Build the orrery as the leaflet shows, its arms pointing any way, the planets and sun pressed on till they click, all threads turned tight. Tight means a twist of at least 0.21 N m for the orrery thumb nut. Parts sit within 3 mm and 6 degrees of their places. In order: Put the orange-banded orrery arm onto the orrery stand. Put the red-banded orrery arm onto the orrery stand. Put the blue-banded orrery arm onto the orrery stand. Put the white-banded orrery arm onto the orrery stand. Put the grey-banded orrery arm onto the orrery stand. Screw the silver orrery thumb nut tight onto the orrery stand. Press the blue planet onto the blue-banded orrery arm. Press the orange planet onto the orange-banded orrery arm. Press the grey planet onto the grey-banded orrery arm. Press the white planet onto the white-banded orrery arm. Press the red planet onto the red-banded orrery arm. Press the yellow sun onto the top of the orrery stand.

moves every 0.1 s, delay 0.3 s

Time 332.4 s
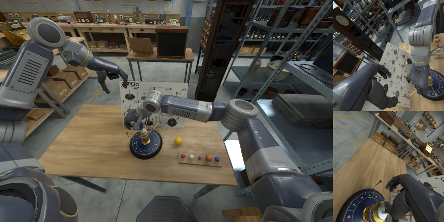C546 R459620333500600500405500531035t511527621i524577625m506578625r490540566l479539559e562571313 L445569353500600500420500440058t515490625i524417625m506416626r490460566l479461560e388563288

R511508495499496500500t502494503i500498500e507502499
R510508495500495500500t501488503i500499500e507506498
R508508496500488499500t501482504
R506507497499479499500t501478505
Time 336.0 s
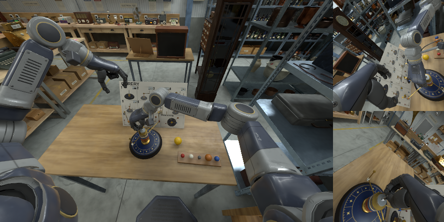C546 R464623337500600500401500512000t517553619i524560625m506552626r490540564l479540558e563574313 L445569353500600500420500440058t515490625i524417625m506416626r490460566l479461560e387563289

R500503494500518500500t501504498i499492497r500501498l500500499
R500503494500510500500t499500499i499494498m499492496r500500497l500501498
Rt498492502i500499499m499496498r500500497l501501498
Rt498490503i500501500m500498499l501501498
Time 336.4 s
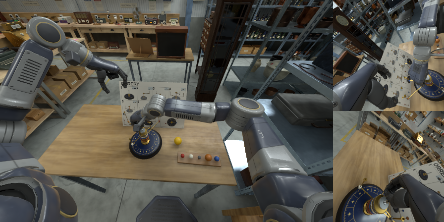C546 R464624337500600500414500551000t517554619i524560625m506551626r490541561l478540555e565569313 L445569353500600500420500440058t515490625i524417625m506416626r490460566l479461560e387563288

Rt498490503m500498499r499501499l500500499
Rr499501500l500499500
R503503494501499500500t498485504i500502500m500504500r500500502l500499501
Rt498476505i500507501m500514501r500498503l501498503
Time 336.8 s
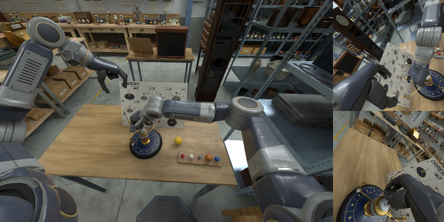C546 R464624337500600499417501556000t517552619i524561625m506551626r490541558l479541553e564568313 L445569353500600500420500439058t515490625i524417625m506416626r490460566l479461560e387563288

R504503494500498500500t498469505i500511501m500516501r500499506l500499502
R505503493500497501500t498466505i500509500m500516500l501498503
Rt499464505m500510499r500500504l501499503
R510504492501498500500t500461504
R511505492501497500500t500458504
